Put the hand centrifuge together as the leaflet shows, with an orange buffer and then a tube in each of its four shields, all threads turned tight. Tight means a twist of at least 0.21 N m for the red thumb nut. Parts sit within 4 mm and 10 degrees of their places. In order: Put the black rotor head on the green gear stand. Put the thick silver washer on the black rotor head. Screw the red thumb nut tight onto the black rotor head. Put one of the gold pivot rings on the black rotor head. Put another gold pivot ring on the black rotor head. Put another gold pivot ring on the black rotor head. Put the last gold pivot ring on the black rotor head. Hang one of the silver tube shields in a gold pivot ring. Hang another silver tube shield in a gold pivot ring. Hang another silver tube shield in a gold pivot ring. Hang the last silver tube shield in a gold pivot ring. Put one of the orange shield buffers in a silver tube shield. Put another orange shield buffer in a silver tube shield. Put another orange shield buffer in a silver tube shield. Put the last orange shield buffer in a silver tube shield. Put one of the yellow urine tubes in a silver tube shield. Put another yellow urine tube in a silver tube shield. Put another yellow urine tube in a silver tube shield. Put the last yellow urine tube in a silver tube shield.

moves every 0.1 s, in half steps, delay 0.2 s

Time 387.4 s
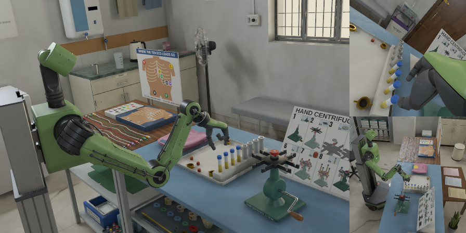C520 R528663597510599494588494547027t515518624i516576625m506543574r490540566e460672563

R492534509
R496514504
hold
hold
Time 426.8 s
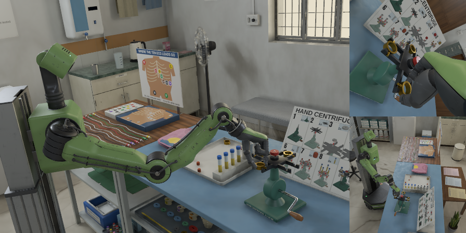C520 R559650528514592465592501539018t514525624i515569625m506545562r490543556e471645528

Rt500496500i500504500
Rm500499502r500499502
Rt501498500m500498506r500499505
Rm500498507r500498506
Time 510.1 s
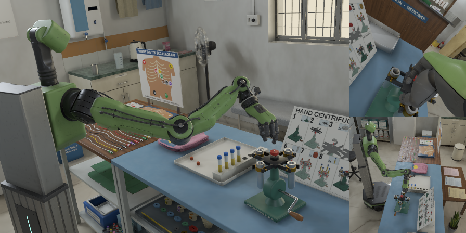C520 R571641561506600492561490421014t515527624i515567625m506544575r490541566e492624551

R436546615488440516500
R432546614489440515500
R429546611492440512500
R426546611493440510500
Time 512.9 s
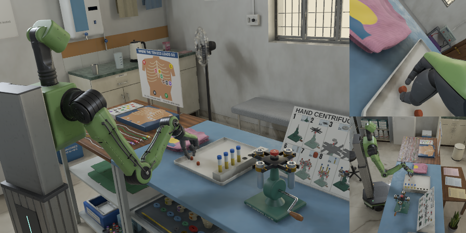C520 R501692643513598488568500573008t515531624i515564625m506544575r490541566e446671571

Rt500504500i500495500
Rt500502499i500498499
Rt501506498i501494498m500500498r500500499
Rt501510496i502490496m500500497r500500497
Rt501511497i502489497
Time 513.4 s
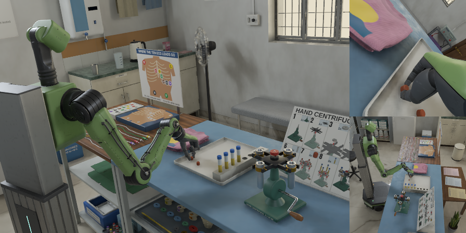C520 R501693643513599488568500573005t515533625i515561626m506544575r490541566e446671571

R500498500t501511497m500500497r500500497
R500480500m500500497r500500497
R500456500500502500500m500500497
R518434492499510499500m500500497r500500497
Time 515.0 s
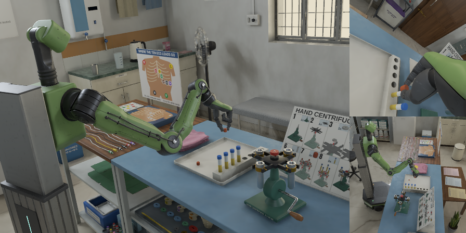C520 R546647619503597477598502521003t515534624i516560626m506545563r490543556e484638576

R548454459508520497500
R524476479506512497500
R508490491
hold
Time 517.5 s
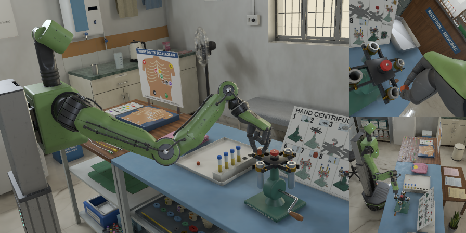C520 R559635528494599484592499460003t515534624i516560626m506545563r490543556e481629524

R500518500499502499500
R501536499498504496500
R501540499t502510497i501489496
R501530499t502507498i501492497
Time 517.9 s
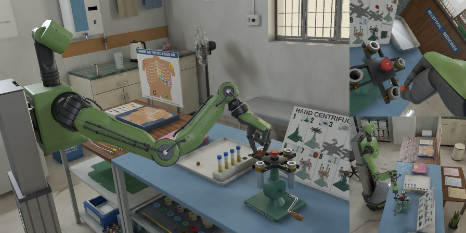C520 R559639527495599484591498459003t515534624i516560626m506545563r490543556e480631524

R500522500t500503499i500497499
R499516501500502500500t499499500i500501500
R499508501t499498500i500502500
Rt500497500i500503500
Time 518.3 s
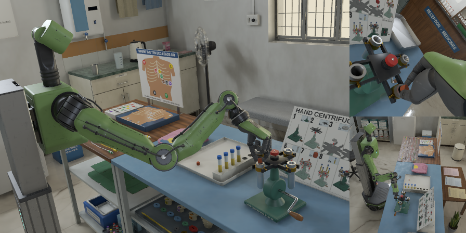C520 R559644527495598483591497458005t516533624i516561625m506545563r490543556e478633523

Rt500496500i500504500
R500500500t500496500i500504500m500499505r500498504
Rm500499504r500499505
Rt500498500m500499508r500500506
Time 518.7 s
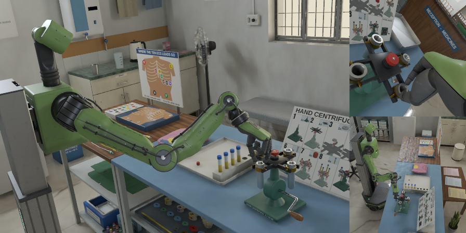C520 R559644527495599483591497458010t515530624i516565625m506544563r490543556e478633523

Ri499500500r500499506
Rm500501504
Rm500500502r500499503
R500490503500498500500t500499500i500501500m500500502
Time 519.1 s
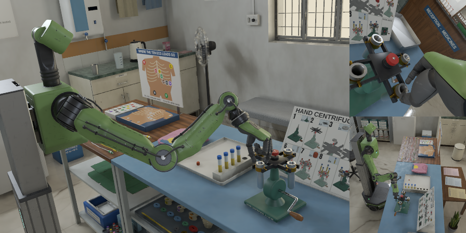C520 R559645527495598483591497458013t515528624i515567625m506543571r490541564e478633523

R499470504500496500500m500500502
R493460526500488500500m500501502
R483462557499478501500
R473482589497468503500i500499500
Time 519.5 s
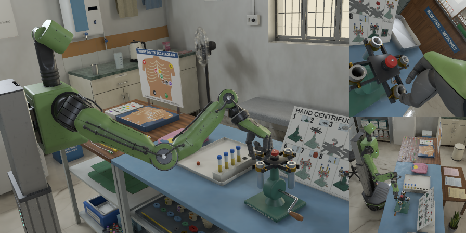C520 R559641528496598483591497460014t515527624i515568625m506543573r490540566e479632523

R464502611497462503500
R459522620499460504500
R459534620500460503500
R458540618503462503500
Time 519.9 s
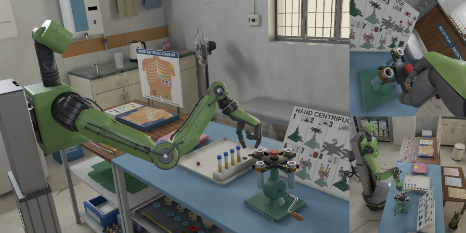C520 R553638546499598481598498482014t515527624i515568626m506544574r490540566e479635531

R456544617503462503500
R453546617506462503500
R450550614506464503500
R447550612509466502500
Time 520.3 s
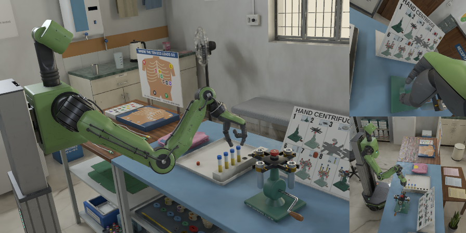C520 R543648573502598483599500513014t515527624i515567626m506544574r490540566e471647545

R446552610509466502500
R441556606509466502500
R440558602509468505500
R440562599509470505500
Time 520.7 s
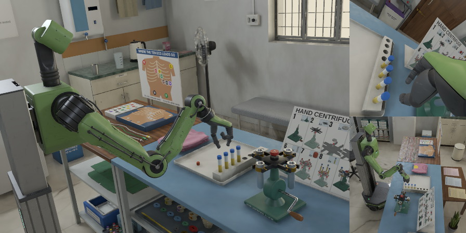C520 R532659595504599489593500537014t515527624i515567626m506544574r490540566e461656557

R437566597509470505500
R435568592509472505500
R436564588509474505500
R443554575509478505500
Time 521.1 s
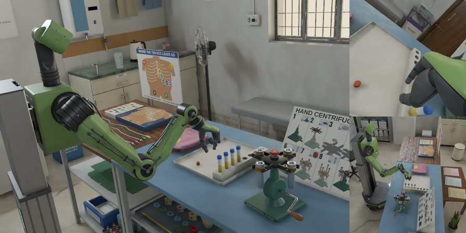C520 R521671612503600494584501554014t515527624i515567626m506544574r490540566e452661564

R456542555507484504500
R473524532
R488510516
hold
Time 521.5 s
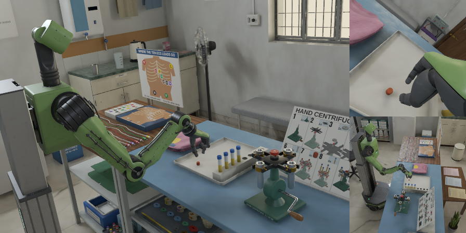C520 R510681625500600499576500565014t515527624i515567626m506544574r490540566e441665571

R499500501500500500500
hold
R496510504500498500500
R492528509500496500500
R491542510500496500500
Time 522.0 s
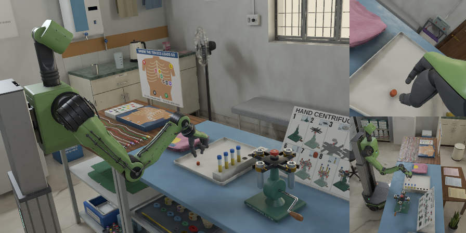C520 R509682627500600500575500566014t515527624i515567626m506544574r490540566e439666572

R495542509
R497536503t500505500i500495500
R499532501
R500524500i500494500
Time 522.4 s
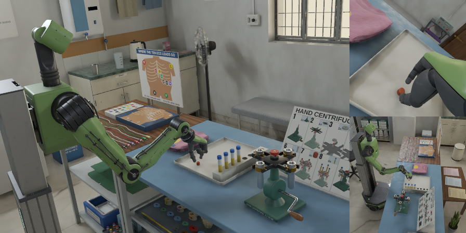C520 R508690628500600500574500567013t515528624i515567626m506544574r490540566e436667572

Rt500504500i501494500
Rt500504500i501494500
Rt500501500
Rt500503499i500495498
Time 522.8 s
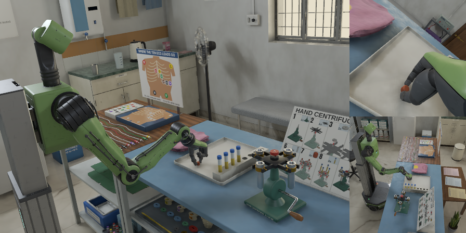C520 R508693628500600500574500567005t515532625i516560626m506544574r490540566e435668571

Rt501508497i501491496m500500497r500500498
Rt501512496i501489496r500500497
Rm500500497
Ri502490497m500500497r500500497
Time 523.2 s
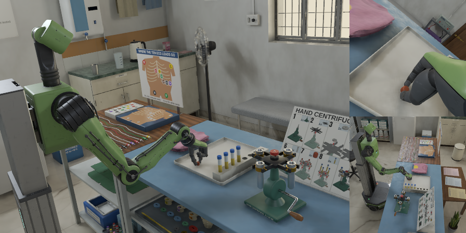C520 R508693628500600500574500567004t515532624i516558625m506544573r490540565e435668571

R500500500m500500497r500500497
Rm500500497
Rm500500497r500500497
hold
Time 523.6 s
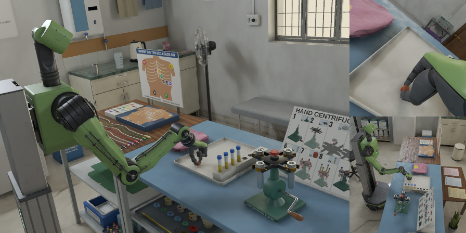C520 R508693628500600500574500567004t515533624i516559626m506544568r490540560e435668571

Ri501489496m500500497r500501497
R500496500
R500476500m500500497
R503452497r500501499
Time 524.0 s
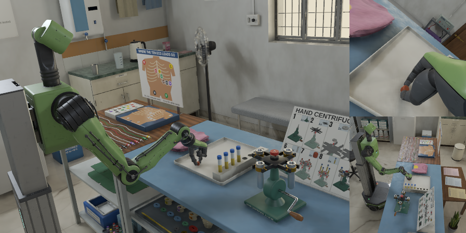C520 R508693628500600500574500567004t515533624i516559625m506544566r490541558e435668571

R515432487499504499500
R531424472496510499500
R550422451496518499500
R566422433494526497500
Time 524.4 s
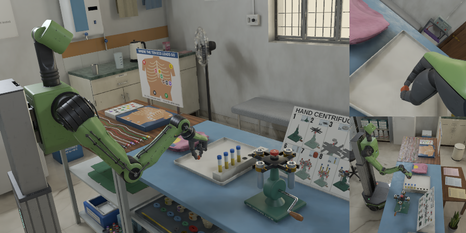C520 R511681625500600499576500565004t515533624i516558625m507544563r490542556e440665572

R574426421494532497500
R577428418494534497500t501511497m500501499r500501499
R576432413497536497500
R576436410497538497500
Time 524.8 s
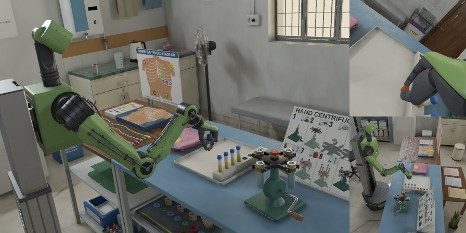C520 R525666611501600496588501548004t515533624i516558625m507545563r490542556e455659566

R576440407497538497500
R576444404500540497500
R574446400501540496500
R571448397501542496500
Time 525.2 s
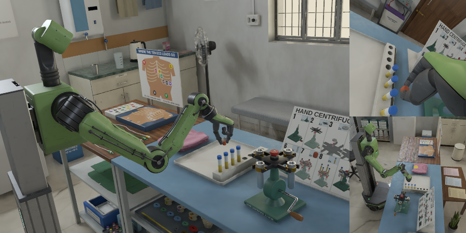C520 R539654595502600494597500526004t515533624i516558625m507545562r490543555e465652559

R569450395504542496500
R566454392504542496500
R560462389506542497500
R553472391506540497500
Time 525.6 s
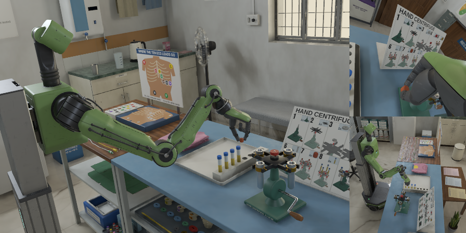C520 R554644574502600496600497496004t515533624i516558625m507545562r490543555e475641549

R537486409504532498500
R521496435501522501500
R507500466
R499500489500504500500
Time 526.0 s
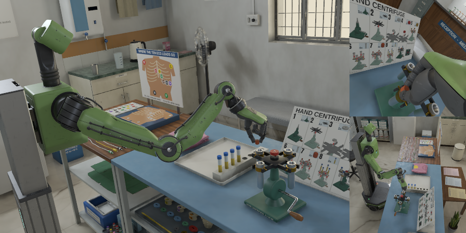C520 R564639554502600499595498470004t515533624i516558625m507545562r490543555e481631538

hold
hold
hold
R500500500
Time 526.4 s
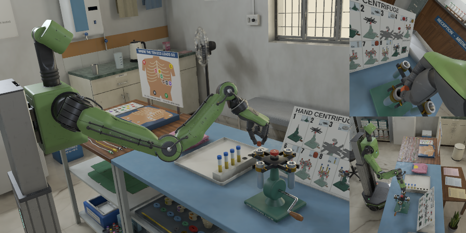C520 R564639552502600499595498468004t515533624i516558625m507545562r490543555e481631538

R500506500500502500500
R501516499501504501500
R500524497501504501500t501506499i501495499
R500524500t500501500i500499500
R499518501500502500500t500499500i500501500
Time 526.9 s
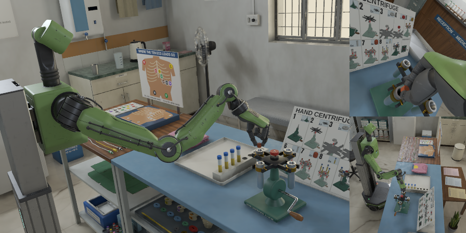C520 R564641552501600500594499466004t515533624i516558625m507545562r490543555e481632537

Rt500497500i500502500
Rt500496499i500503499
Rt500495500i499506500m500500502r500499503
Rt500498500i499505500m500497504r500498506
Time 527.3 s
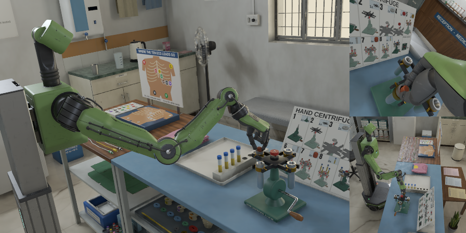C520 R564644552501600500594499465009t515530624i516561626m507545562r490543555e480633537

Rm500498507r500497507
Rm500498506r500498506
R499488501t500497500i500503500m500501507r500499504
R499470504501498499500t500497500r500500503
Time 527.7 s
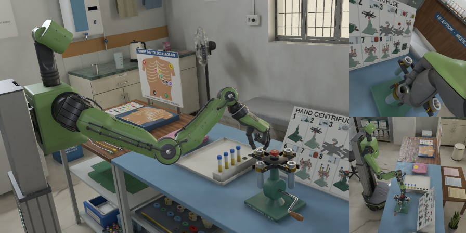C520 R564644552501600500594499465012t515527624i515566626m507543568r490540562e480633537

R488462519503496494500
R471470544507496490500m499500502
R447498565511498488500
R427528577515500489500
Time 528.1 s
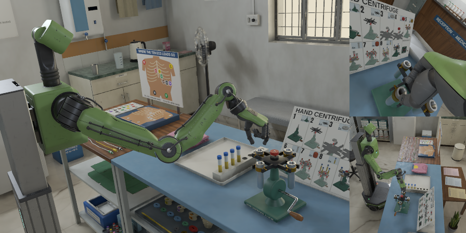C520 R561639556505600502594496467017t515525624i515569626m507544574r490540566e480634538

R415554579517500494500
R412562576521500495500
R412562574524500497500
R409560571527502500500
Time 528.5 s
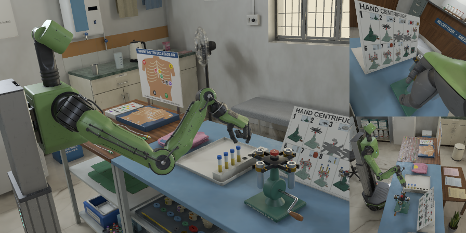C520 R546647571512598514594494466017t515525624i515569626m506543574r490540566e470649540

R421550560524502500500
R440538545518500501500
R463522529513500501500
R484510515
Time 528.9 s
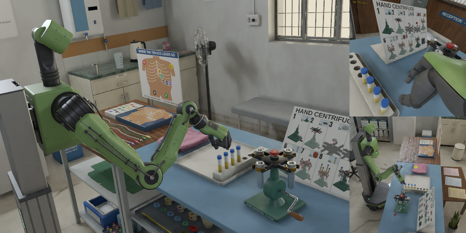C520 R531656583513595528594498465017t515525624i515569626m506543574r490540566e460659541

hold
hold
hold
R507516520500492500500
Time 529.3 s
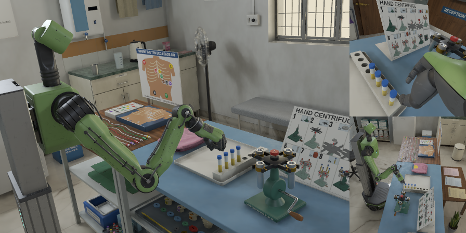C520 R528658585512594532594500465017t515525624i515569626m506543574r490540566e456662542

R515530538500486500500
R513542533499488501500
R508542518500492500500t500503500i500495500
R500540506t500504500i500494500
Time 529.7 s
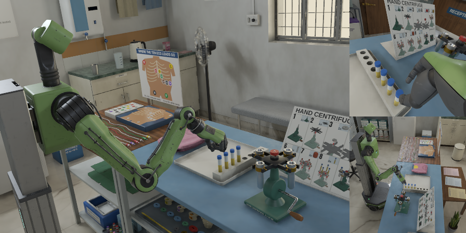C520 R529662590510594533596500471017t515525624i515569626m506543574r490540566e455663544

R499534501t500504500i500494500
R500522500t500504501i500494500
Rt500503500i501494500
Rt500504500i501493500
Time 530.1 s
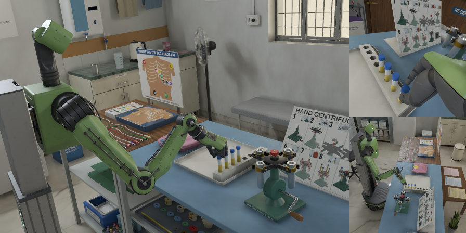C520 R530670591509594533596500473010t515529624i515563626m506543574r490540566e452665544

Rt500503499i500496499
Rt501508498i501492497m500500498r500500499
Rt501513496i502489495m500500497r500500497
R499496501i502489496
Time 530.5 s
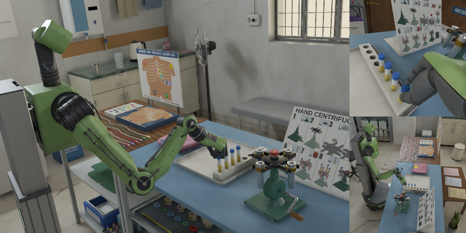C520 R530670591509594533596500473008t515529625i516560626m506544574r490540565e451665544

R499472501t501513496i502488496m500500497r500500497
R500444500m500500497r500500497
R501422499500502500500m500500497
R506414497499504501500m500500497r500500497
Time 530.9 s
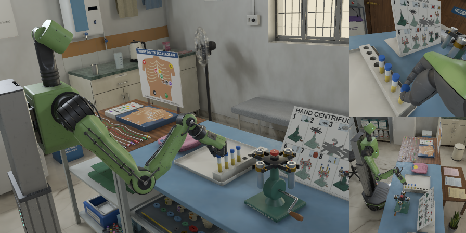C520 R530667591509594533596500473006t516531624i516560626m506544571r490540562e452665544

R528414487497506500500
R552422472492508500500m500500497r500501497
R580432454490512502500
R598434443490514502500m500500497
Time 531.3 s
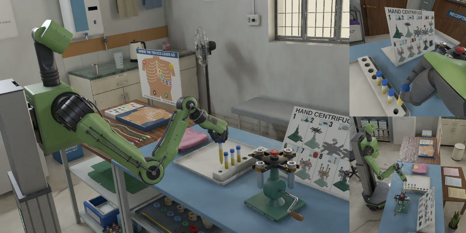C520 R535648588511595530595499469006t516531624i516560626m506544567r490540558e465654548

R604436435492516503500m500500497r500501499
R603438431494516503500
R601438427499516501500m500501498r500501499
R598440424501516499500
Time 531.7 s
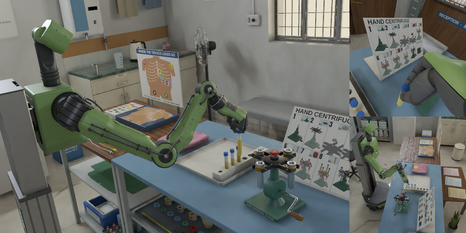C520 R556635576511597524591500459006t516531624i516560626m506544564r490542557e478637548

R594438420504514498500
R591442418507512498500
R584450417508512494500
R574464419508510491500
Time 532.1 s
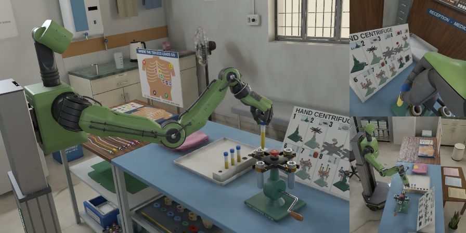C520 R573624563512596525587502451007t516531624i516560626m506545563r490542556e486622546

R555482434505506491500
R537496453504504493500
R520502478
hold
